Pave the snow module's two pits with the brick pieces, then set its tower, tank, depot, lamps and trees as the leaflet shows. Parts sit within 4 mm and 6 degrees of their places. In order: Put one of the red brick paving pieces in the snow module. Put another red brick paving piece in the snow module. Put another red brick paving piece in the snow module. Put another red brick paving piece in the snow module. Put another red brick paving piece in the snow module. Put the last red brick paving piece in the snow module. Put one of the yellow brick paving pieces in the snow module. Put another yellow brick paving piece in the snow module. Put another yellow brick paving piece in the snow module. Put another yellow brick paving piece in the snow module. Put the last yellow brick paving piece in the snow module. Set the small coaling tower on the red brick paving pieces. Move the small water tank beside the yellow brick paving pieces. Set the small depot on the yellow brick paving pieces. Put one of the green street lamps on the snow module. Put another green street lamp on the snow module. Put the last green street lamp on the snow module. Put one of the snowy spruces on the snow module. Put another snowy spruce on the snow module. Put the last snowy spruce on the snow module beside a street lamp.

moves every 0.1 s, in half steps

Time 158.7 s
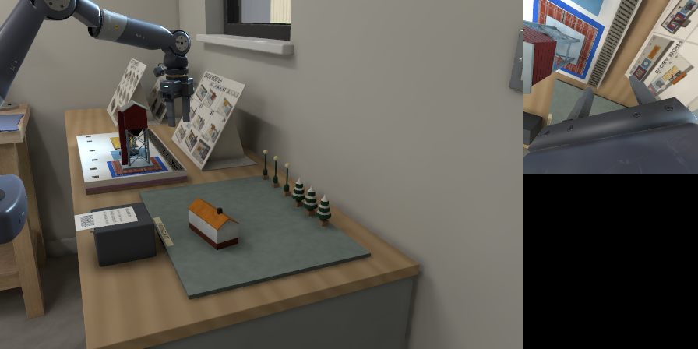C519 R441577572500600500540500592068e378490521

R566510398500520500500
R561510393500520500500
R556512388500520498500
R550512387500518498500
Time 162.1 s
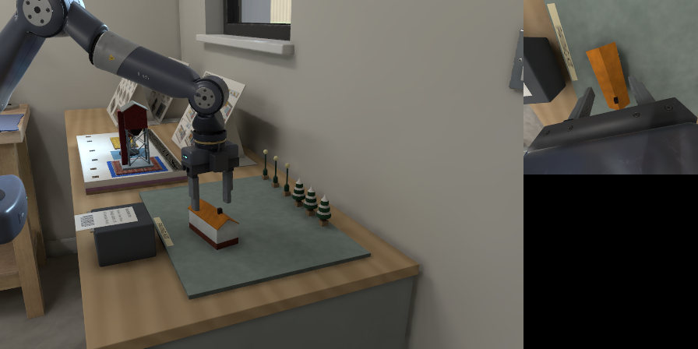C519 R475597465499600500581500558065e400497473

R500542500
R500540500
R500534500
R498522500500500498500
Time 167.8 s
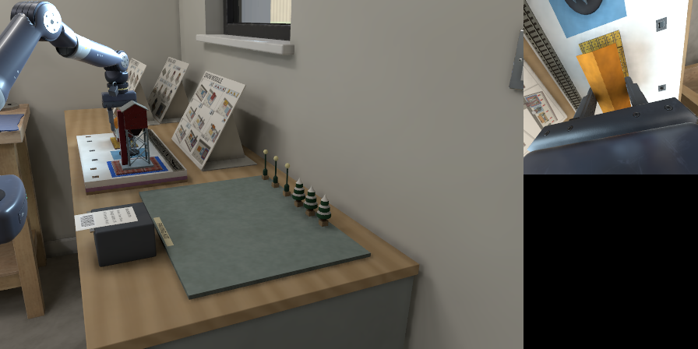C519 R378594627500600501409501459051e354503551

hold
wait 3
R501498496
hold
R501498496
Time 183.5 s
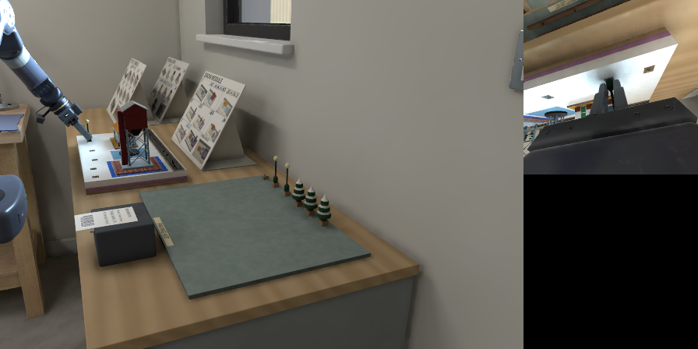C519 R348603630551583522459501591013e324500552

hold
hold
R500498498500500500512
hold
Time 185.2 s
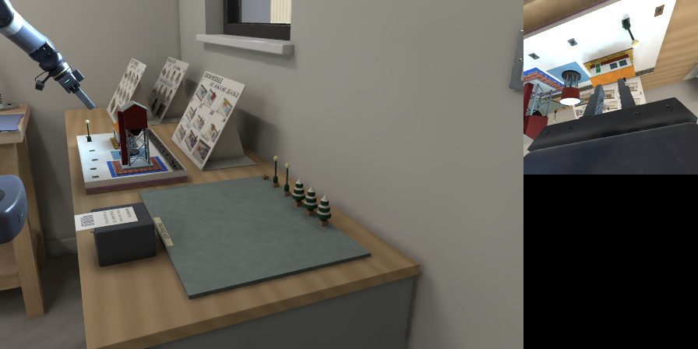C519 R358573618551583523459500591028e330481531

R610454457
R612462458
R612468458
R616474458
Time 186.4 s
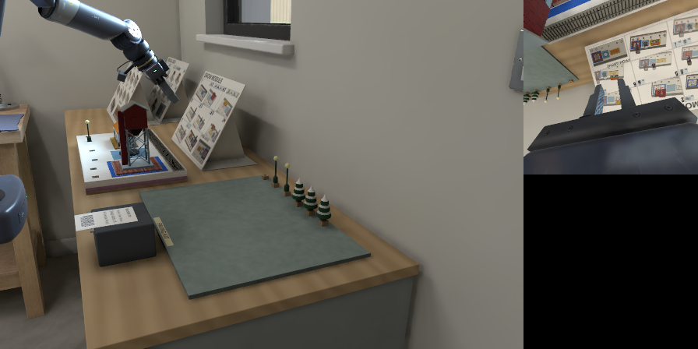C519 R437562588551583523459500591028e357476515

R611516440
R607520441
R603524440
R599530434
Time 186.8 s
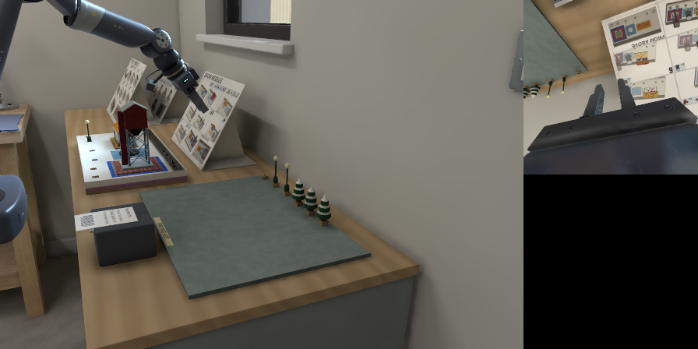C519 R458566577551583523459500591028e369480513

R599534432500500500500
R597540431
R592544430
R588548426
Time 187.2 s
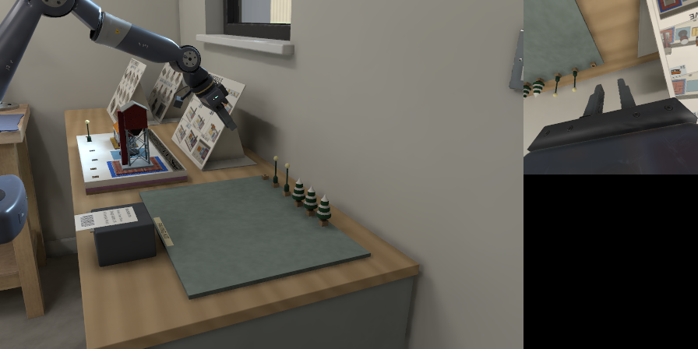C519 R480575562551583523459500591028e384488511

R582550427
R580554426
R574556429
R561554437
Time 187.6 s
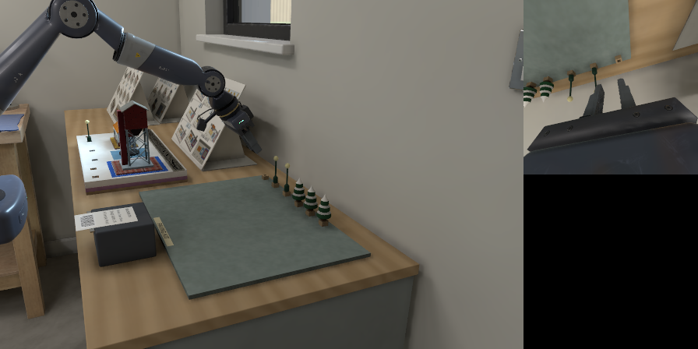C519 R499589544551583523459500591028e397499506

R550550450
R534538467
R521528482
R509514492
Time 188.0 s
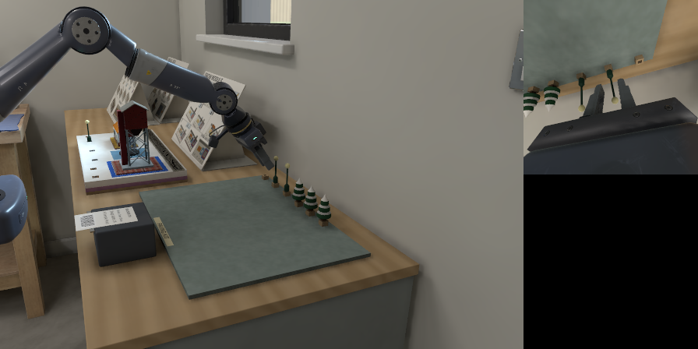C519 R506597538551583523459500591028e405507503

hold
hold
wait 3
R496498501
hold
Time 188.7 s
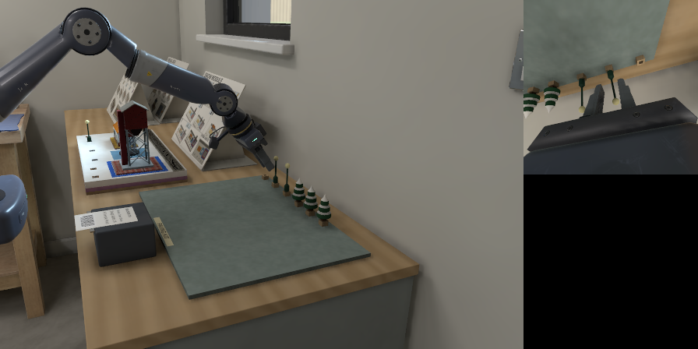C519 R506598538551583523459500591028e405507503

hold
hold
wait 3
R504508501500500500496
R511518504
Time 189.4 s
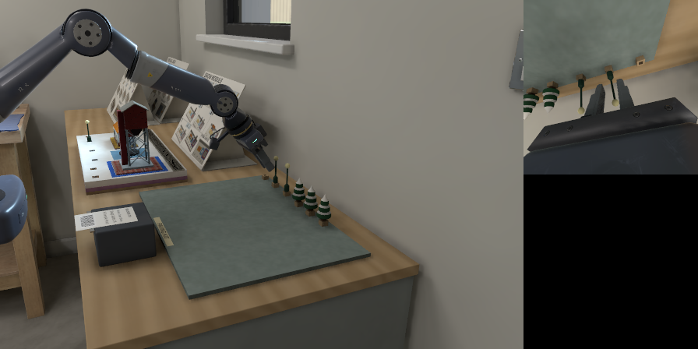C519 R507599539551583523459500591024e405508503

R516526507
R518528507
R515528505
R513522506
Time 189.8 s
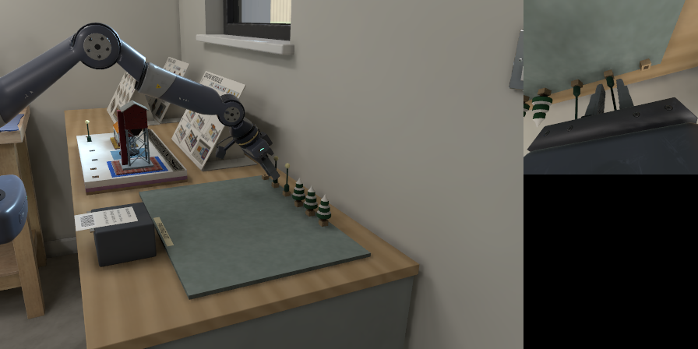C519 R510605540551583523459500591024e409515505

R509514504
R504508501
R502502500
hold
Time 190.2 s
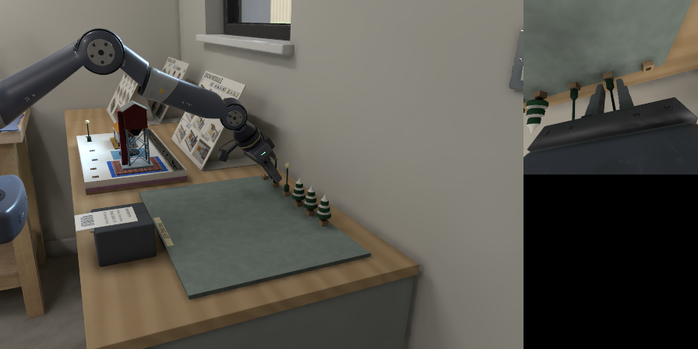C519 R512607541551583523459500591024e410518505

hold
hold
R500498498500500500485
hold
hold
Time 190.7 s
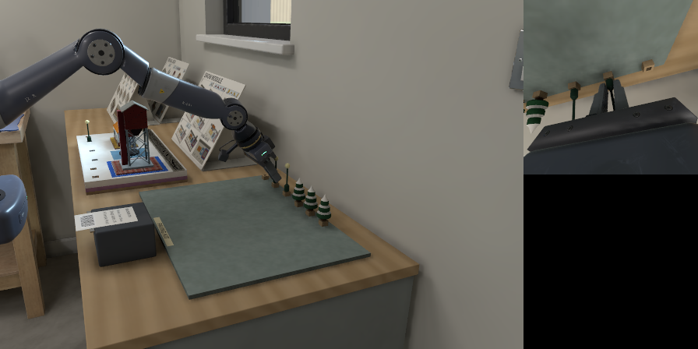C519 R512607541551583523459500591013e410518505

hold
hold
R498498500500500500496
R498498500500500500504
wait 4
R498482498
R494462501
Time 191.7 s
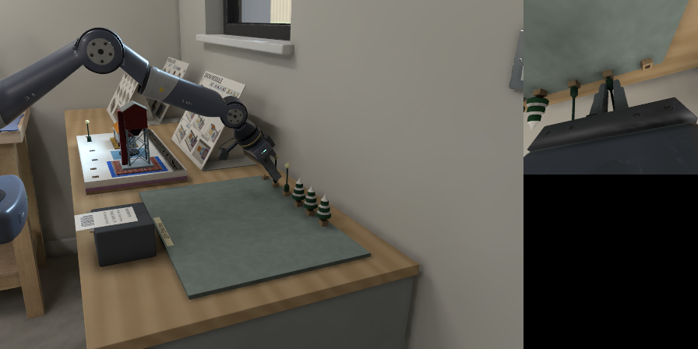C519 R512605541551583523459500591013e410517505

R478444510
R456434525
R436428539
R421428547
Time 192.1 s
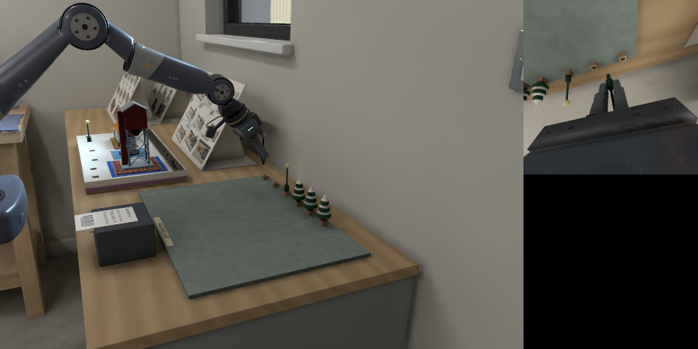C519 R503592546551583523459500591013e402505507

R413434547
R411438547
R409440548
R407442548
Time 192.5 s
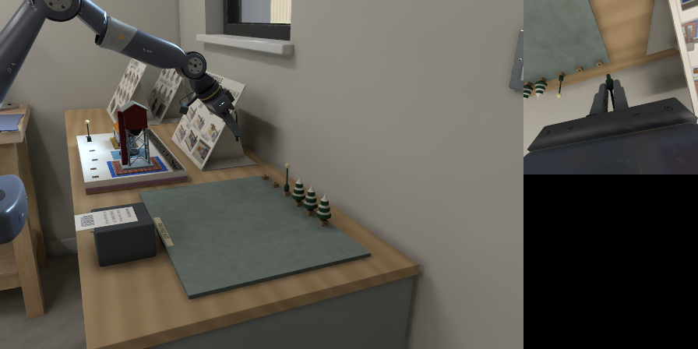C519 R484579557551583523459500591013e387490509

R403444549
R403446547
R403452545
R401456545
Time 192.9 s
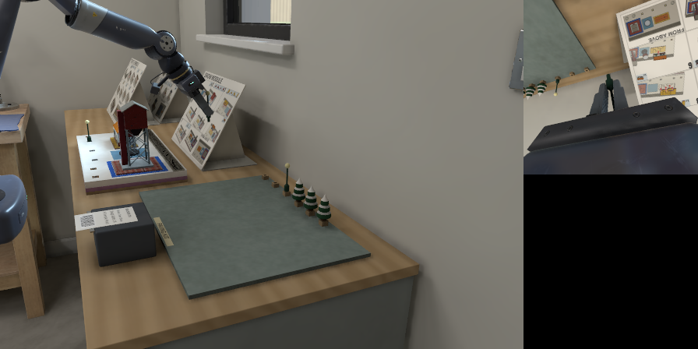C519 R460566570551583523459500591013e371480510

R396460544500500500500
R396464544
R394470544
R392476543
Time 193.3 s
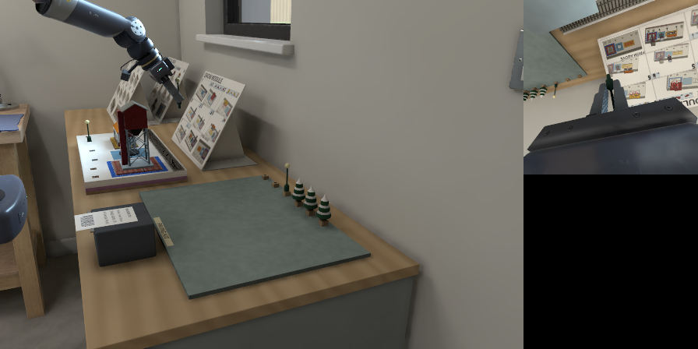C519 R437559580551583523459500591013e357474509

R390484541
R391492539
R391500537
R389508535
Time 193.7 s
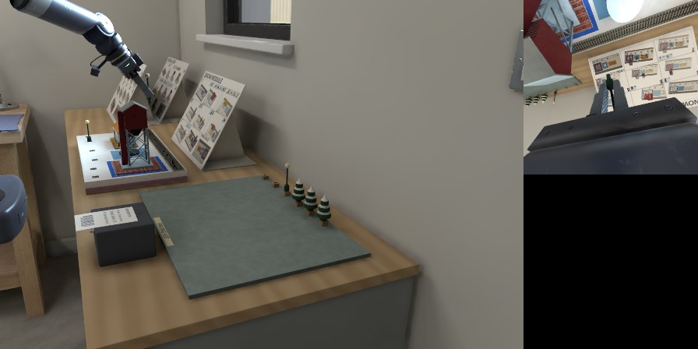C519 R412557589551583522459501591013e347471508

R390520533
R392532533
R395544528
R401552525
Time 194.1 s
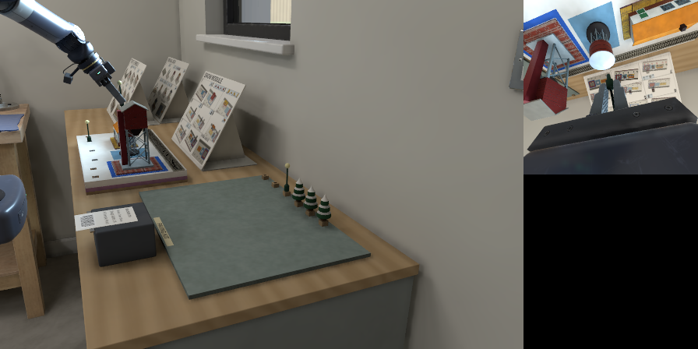C519 R388566596551583522459501591013e341471512

R403562523
R408572519
R419580513502500500500
R429584509
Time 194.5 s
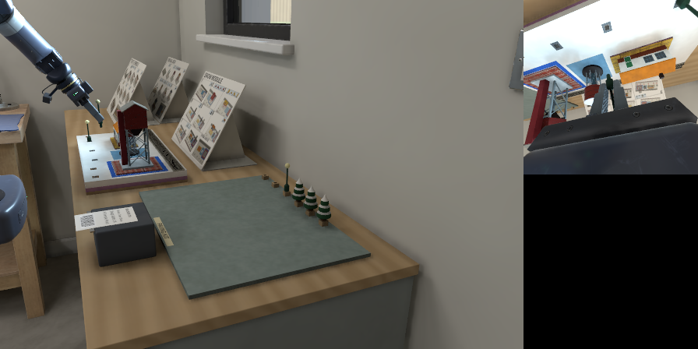C519 R371580599552583522459501591013e335475522

R444578507
R460568505500500502500
R478552502
R490536500
